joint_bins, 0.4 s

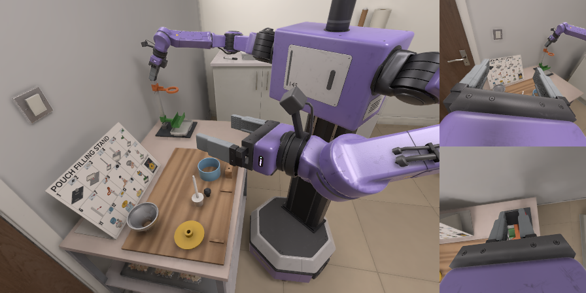R joints 110 111 80 88 46 85 0, 361 -756 336, 34 -36 -87, -73 -68 0, 26. L joints 128 54 44 107 47 -41 67, 543 85 489, 27 -96 -6, -96 -26 -14, 94. Torso joints 834. Base. Camera 733 351 710, -45 -65 -62, -79 61 -6

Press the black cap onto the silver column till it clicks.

128 128 128 128 128 128 128 0 127 125 130 126 129 129 128 255 128 128 128 128
